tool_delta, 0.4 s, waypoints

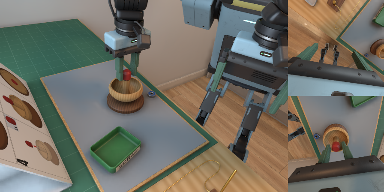R -21 314 486, -1 100 0, -78 -1 -63, 36. L 233 250 335, 0 100 0, -86 0 51, 110. Base. Camera 426, 6 63 78, 100 -9 0

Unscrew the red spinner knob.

R500500500500500500464 L500500500 B500500500
